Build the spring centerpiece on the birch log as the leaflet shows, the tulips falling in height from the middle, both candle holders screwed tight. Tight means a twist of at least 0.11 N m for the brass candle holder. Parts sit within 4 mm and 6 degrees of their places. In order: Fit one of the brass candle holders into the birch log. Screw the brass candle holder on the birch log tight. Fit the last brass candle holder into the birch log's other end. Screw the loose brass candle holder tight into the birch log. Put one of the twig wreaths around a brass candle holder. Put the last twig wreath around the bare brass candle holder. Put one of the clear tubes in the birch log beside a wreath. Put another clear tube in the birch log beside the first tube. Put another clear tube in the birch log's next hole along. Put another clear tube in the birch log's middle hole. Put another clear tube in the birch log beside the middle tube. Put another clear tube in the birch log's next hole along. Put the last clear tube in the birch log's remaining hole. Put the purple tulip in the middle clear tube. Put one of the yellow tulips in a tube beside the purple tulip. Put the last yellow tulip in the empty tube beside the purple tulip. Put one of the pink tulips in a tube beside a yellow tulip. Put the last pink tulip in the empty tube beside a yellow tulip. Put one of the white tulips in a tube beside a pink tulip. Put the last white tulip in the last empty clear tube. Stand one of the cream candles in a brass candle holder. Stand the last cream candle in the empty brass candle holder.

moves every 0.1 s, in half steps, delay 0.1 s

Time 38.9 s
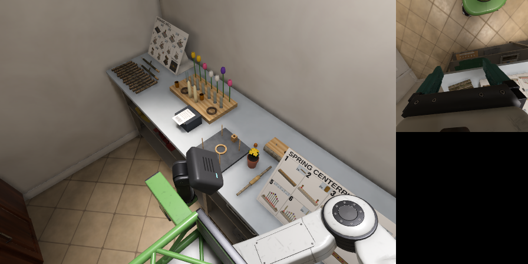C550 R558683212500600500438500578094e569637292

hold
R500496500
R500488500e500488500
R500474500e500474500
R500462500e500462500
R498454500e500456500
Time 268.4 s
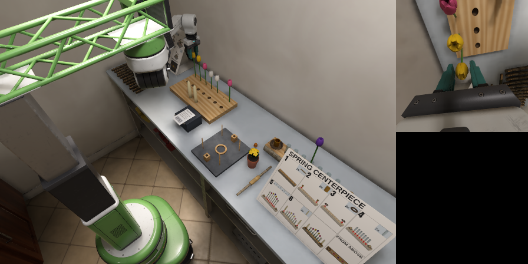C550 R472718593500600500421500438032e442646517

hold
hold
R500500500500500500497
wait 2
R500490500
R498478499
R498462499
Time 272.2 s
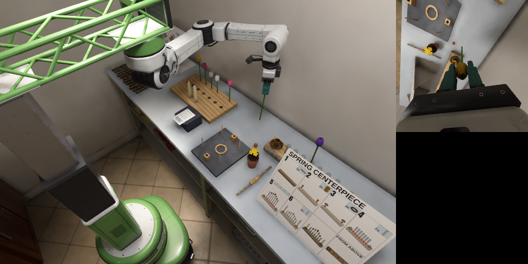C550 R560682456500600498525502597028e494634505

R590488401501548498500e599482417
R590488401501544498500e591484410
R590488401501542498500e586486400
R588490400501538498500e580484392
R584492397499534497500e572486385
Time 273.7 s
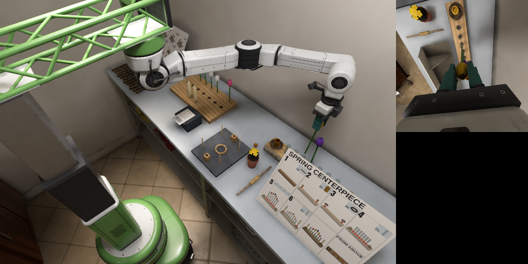C550 R604687405499600498578502562028e535631451

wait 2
R499506497500502500500
R497512497
R499520497
R500526500
R500536500
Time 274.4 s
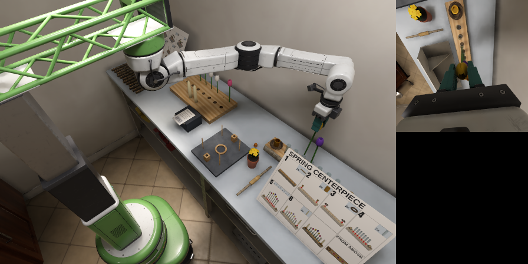C550 R603689404499600498579502562028e535633451

R498546499
R498558499
R500568500e497528495
R500570500
R500564500
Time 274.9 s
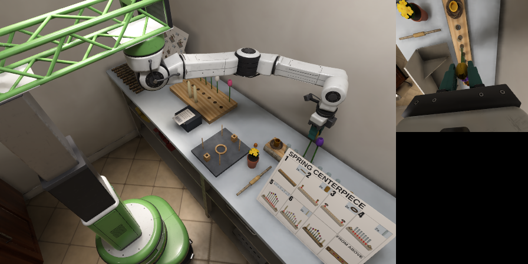C550 R603703404499600498579502562028e534639450

R498548499
R500532500
R500514500
hold
hold
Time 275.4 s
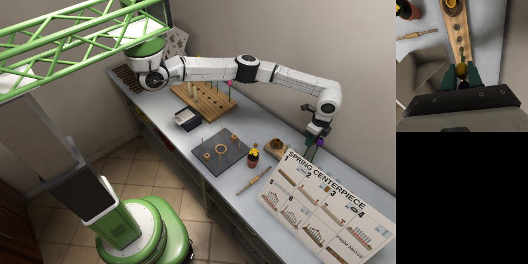C550 R603715404499600498579502562028e534645448

R500500500500500500514
hold
hold
hold
hold
hold
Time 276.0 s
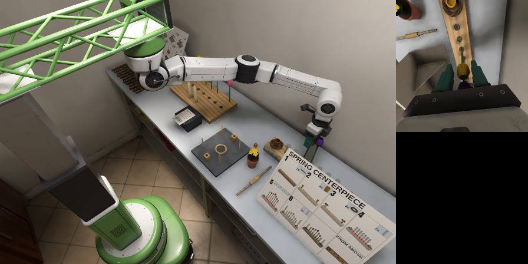C550 R603715404499600498579502562042e534645448

R500492500
R498482499
R500464500
R500448500
R495436509
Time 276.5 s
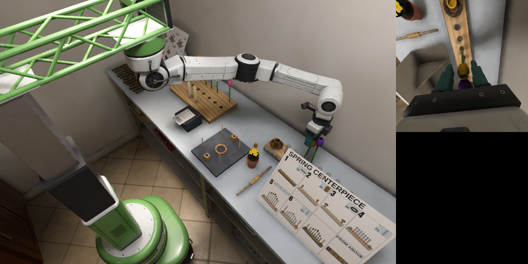C550 R603711404499600498579502562042e534644449

R482430523e495464540
R467434548e481468570
R448446575e466476596
R434460596e450484612
R427472606
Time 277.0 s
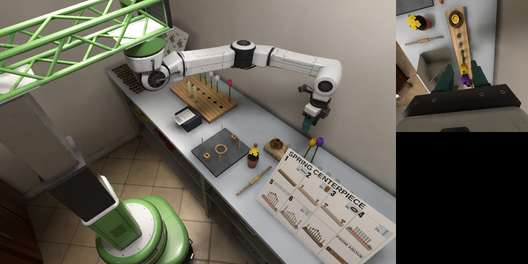C550 R597695414500600498579502562042e530636464

R424484610
R423492612e422502601
R423496612e414498596
R423498612
R423500612
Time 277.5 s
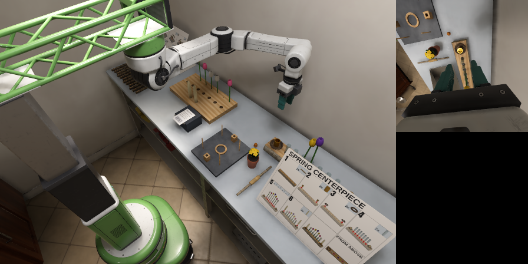C550 R579690440500600498579502562042e510635492

R423500612502500501500
R423500612e400498562
R424500610e398496553
R424500610e396494546
R424502610
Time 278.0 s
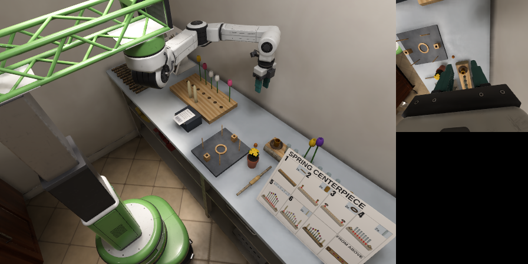C550 R557690472500600499579501562042e483636510

R424502610
R424500610502500501500e398496523
R426500610e402494516
R426500610e406504509
R424500610e415510503
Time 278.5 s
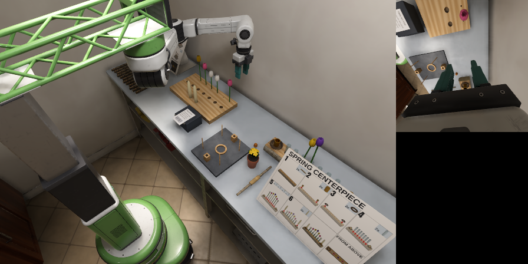C550 R536691502500600499579501562042e456636518

R424500610e424502500
R426498610
R426500610
R424502610502500501500
R424502610
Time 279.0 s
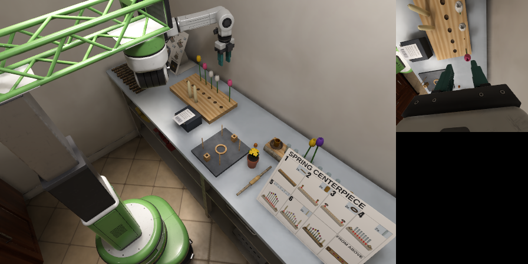C550 R516691531500600499579501562042e435637518

R424502610
R424506610
R426512608503500499500
R426520608
R431530601
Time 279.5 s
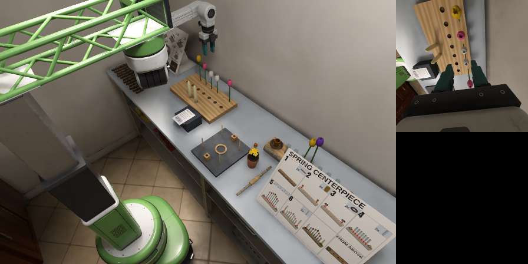C550 R498692558500600499579501561042e427637516

R439542589
R457548566
R477548539
R492536516
R498520506
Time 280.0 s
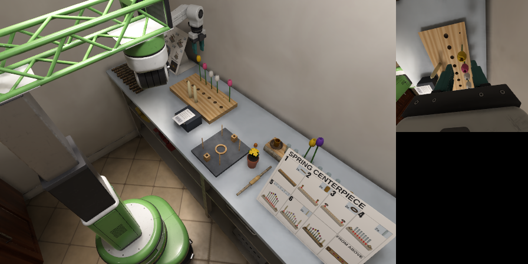C550 R482703581500600499579500561042e431641517

R499508502
hold
hold
hold
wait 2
R500506500
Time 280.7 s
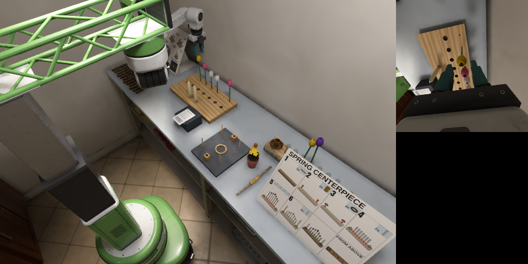C550 R482706582500600500579500561042e431642516

R500516500
R500532500500498500500
R500542500
R501544498
R501536498
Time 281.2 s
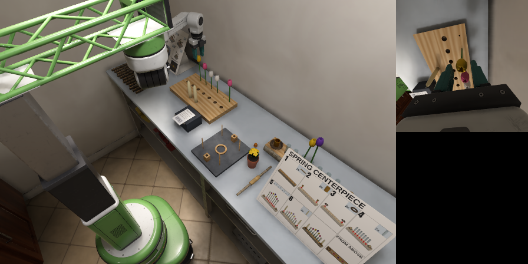C550 R482714582500600500578500562042e432646516

R500524500
R500512500
hold
hold
R500500500500500500484
hold
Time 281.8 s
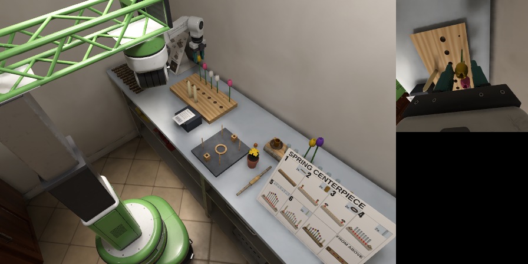C550 R482718582500600500578500562042e433649515

hold
hold
hold
hold
hold
R500498500500500500497
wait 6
R498490499
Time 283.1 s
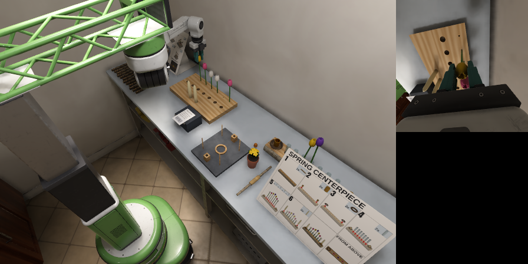C550 R482718582500600500578500562028e434649515

R498478499
R500462500
R501450496
R502440482
R502434463
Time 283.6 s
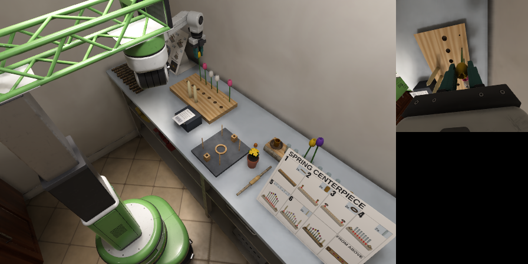C550 R482709581500600500578500562028e432646516

R502442435
R504454411e437490488
R507468397e440496484
R512476394497500501500e453502484
R526482397e474508489
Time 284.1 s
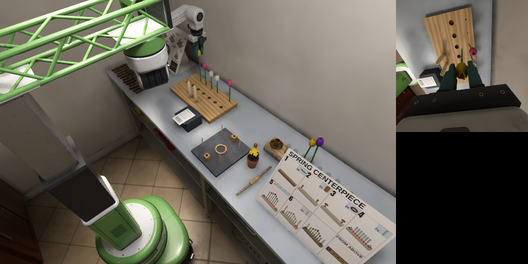C550 R483697561500600501578500562028e417642513

R541484400e493508496
R554484406e511504504
R561484411
R568482415
R572482416
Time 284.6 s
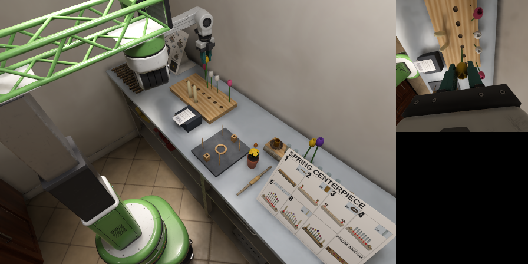C550 R495692536499600500578500562028e416644513

R574482421e559488518
R576482424499500502500e563464521
R577482426e572462519
R579484427
R580484430
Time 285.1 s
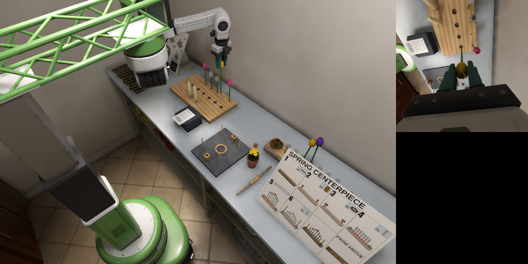C550 R514688518499600500578501562028e432638517

R581482432
R581482434e590486500
R575484438
R561486451
R543490466
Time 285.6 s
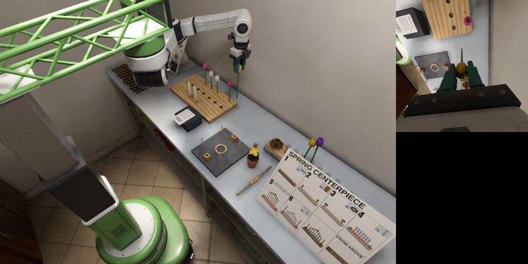C550 R536683498498600500578501562028e456636518

R523494480
R509498490
hold
R500500500
hold
hold
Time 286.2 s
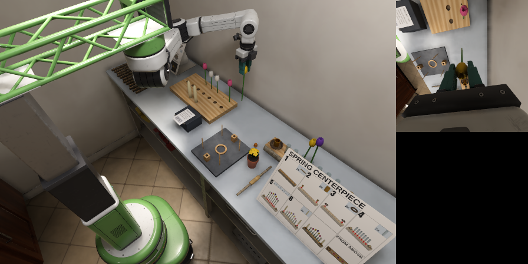C550 R541682495499600500578501562028e463636517

B500497500
B500486500
B500471500
B500461500
B501457500
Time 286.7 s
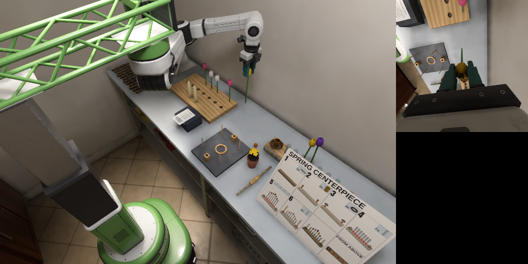C550 R545682489499600500578501562028e467636511

B501460500
B500469500
R497498501 B500482500
hold
hold
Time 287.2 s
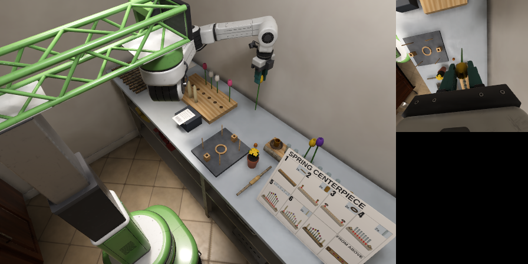C550 R557682475499600500578501562028e479636498

hold
hold
hold
R501500498
R508500488
R518498472
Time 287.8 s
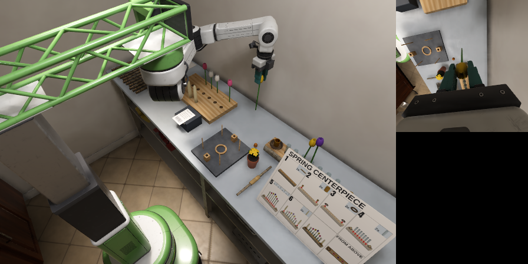C550 R557682475499600500578501562028e479636497

R532498447
R542500423
R548500406e575500476
R546498397e581496470
R541498394e583496464
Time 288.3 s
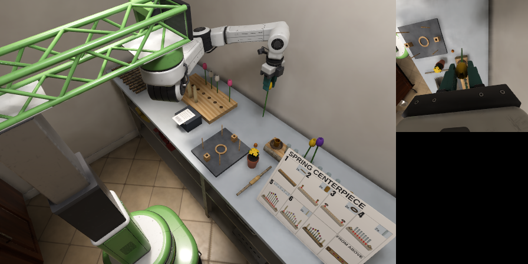C550 R566682459499600500578501562028e492636493

R534500391e578498462
R526500391
R520498389
R516498387499500502500
R514498387e573498444
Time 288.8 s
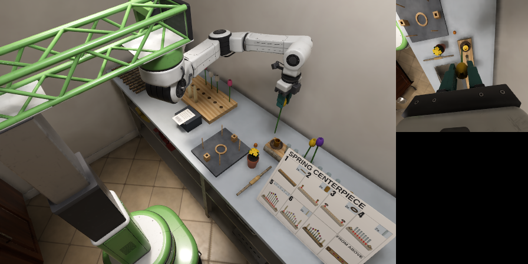C550 R574682430499600500578501562028e513636483

R522500389e573494438
R535500394e574494430
R555500404e572496423
R572498416e570488416
R588498436500502500500
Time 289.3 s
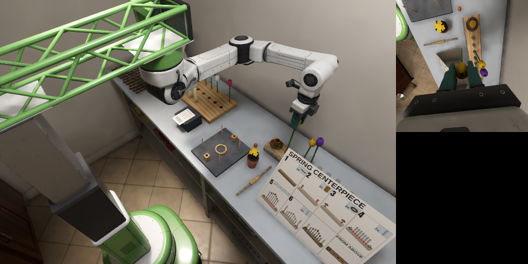C550 R583682402497600500578502562028e533635465

R601500455
R607504470
R603510475
R582516483
R556520491
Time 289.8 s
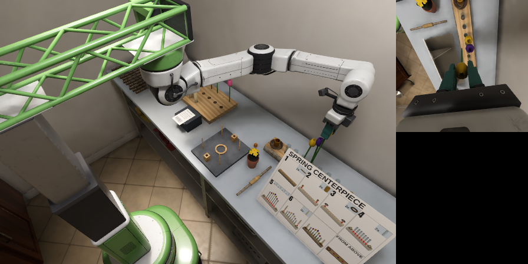C550 R606683390496600500579503562028e547632442

R528518497
R511512499
hold
R501500503
hold
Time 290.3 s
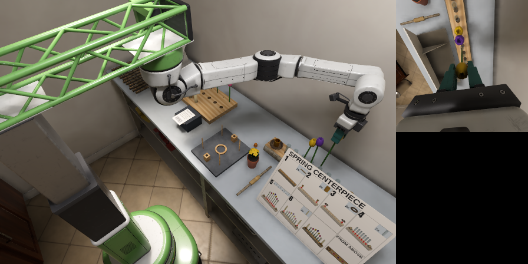C550 R616687388497600500579502562028e550633435

hold
hold
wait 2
R501500498
hold
hold
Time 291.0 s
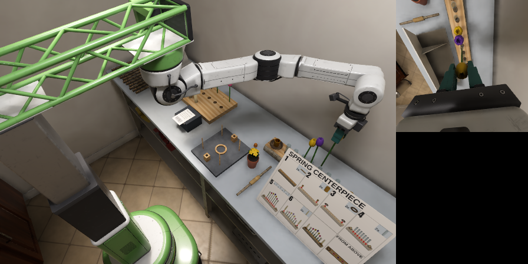C550 R616687388497600500579502562028e550633435

hold
R501504498
R501512498
R500518500
R498524499
R498534499e501512498
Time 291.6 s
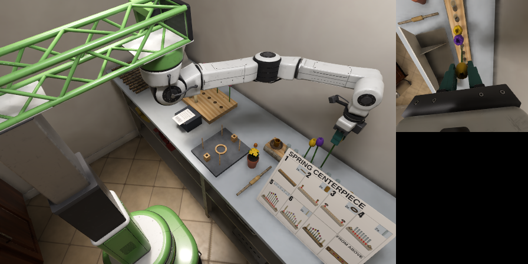C550 R616690388497600500579502562028e550634434

R500546500e499518497
R500558500e497528497
R498568499e498536493
R500570500e496536492
R500566500e497532491
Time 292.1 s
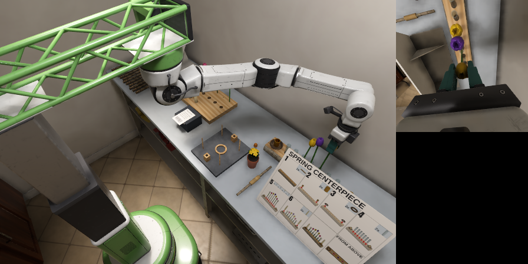C550 R616703388497600500579502562028e549641433

R500548500
R498530499
R500514500
R500504500
hold
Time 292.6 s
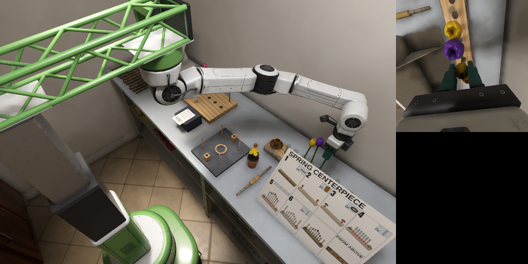C550 R616715388497600500579502562028e549646431

hold
hold
R500498500500500500514
hold
hold
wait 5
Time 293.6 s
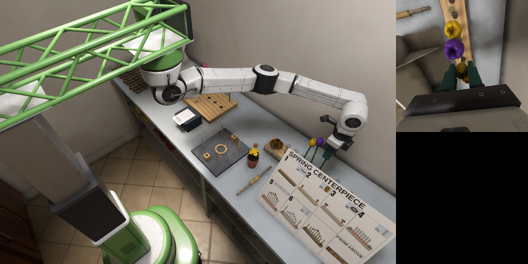C550 R616714388497600500579502562032e549646431

hold
hold
R500494500
R500482500
R500466500
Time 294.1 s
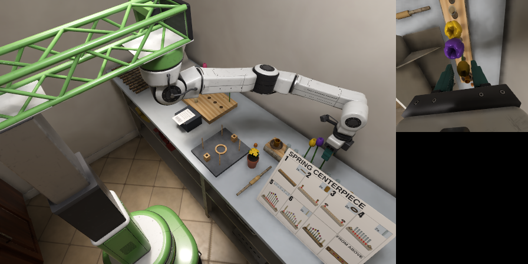C550 R616714388497600500579502561042e549646431

R500450500
R493436508
R482428523
R465434549e479472569
R446448579e462478597
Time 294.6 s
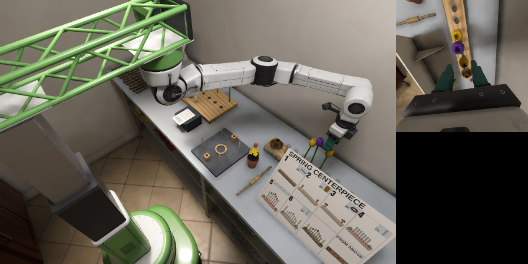C550 R614699391498600500579502561042e548640437

R431464599e443488614
R422478609e430498616
R421490613e422504609
R420496615e414508600
R421500613e409506592
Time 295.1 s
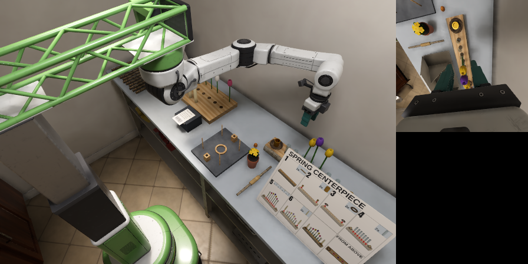C550 R595691418498600500579501562042e533637465

R421504613500500500500e403508584
R421506613e397510576
R421506613e393504568
R421506613
R421506613
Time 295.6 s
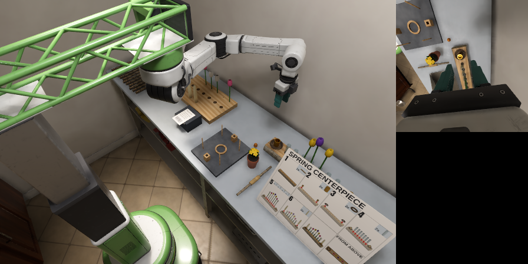C550 R574693449498600500579501561042e506639487

R423504613500500500500e388504541
R423504612e393498532
R421504613e395494524
R421504611e398498517
R421504613e404496510
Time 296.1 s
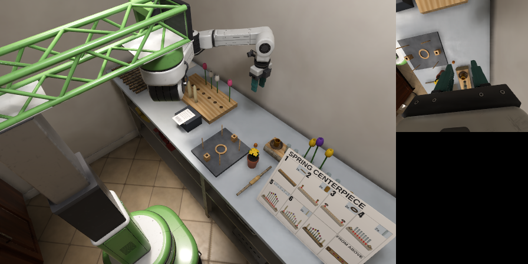C550 R553694479499600500579501561042e477640497

R423506612500498500500e406498505
R423504613e418496500
R423504612501500498500e425498496
R421504611e432496495
R421504611e443492494
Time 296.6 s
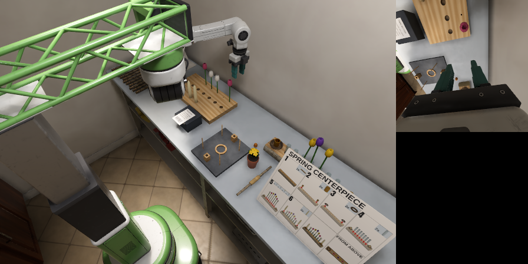C550 R533695509500600500579500562042e453639498

R421504613e454494493
R423506613e466492495
R423508612
R423508612
R423514612
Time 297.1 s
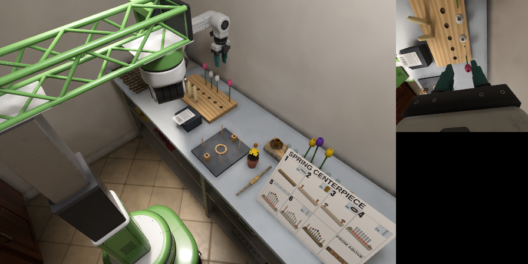C550 R512697539500600500579500562042e441638496

R424522610e510500501
R428534603e524502504
R436546593
R453552571
R474550542
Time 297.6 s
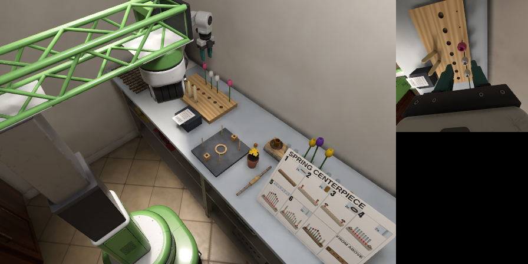C550 R492706566500600499579501562042e446639497

R490538518
R500524506
hold
R502502501
hold
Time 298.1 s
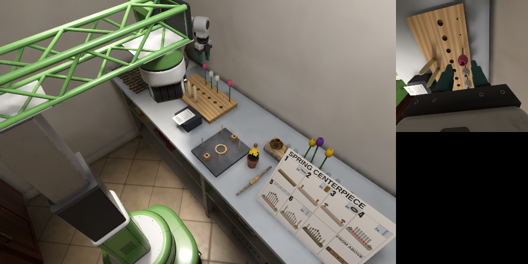C550 R490713570500600500579500562042e452643497

hold
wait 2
R502506501
R503516503
R503530503
R499542502
